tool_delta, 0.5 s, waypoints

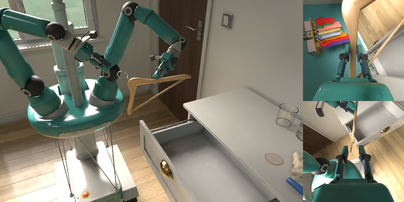R -194 396 906, 74 66 11, -3 20 -98, 31. L 24 455 907, -47 40 -79, 31 91 28, 19. Camera 1495, 0 53 85, 100 1 0

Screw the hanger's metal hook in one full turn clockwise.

R469493437500499464565 L497481499491508541482
